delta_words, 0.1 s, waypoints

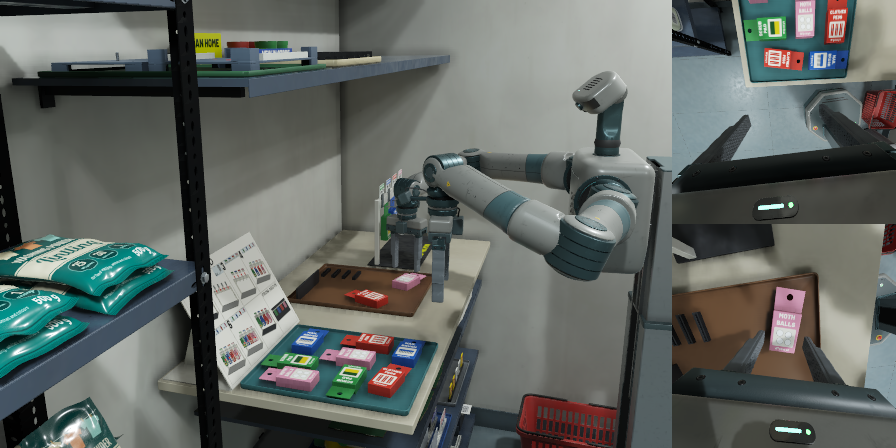R 222 714 2079, 0 100 0, 81 0 -58, 72. L 225 521 1380, 0 100 0, 24 0 97, 128. Base. Camera 788, 0 26 96, 100 2 0

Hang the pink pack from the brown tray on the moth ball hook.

R down 26 away 1 tipaway 0 L right 0 tipaway 0 B500500500
